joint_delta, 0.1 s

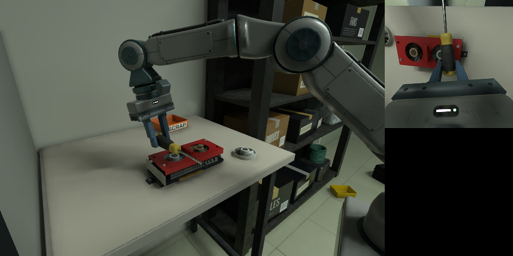R joints -18 43 8 56 -5 93 31, 610 216 107, -20 -8 -98, 11 99 -11, 31. Torso joints 340. Base. Camera 229 559 332, 58 -74 -35, -78 -62 0

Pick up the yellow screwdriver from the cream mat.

R491491523518466493386490 B500500500
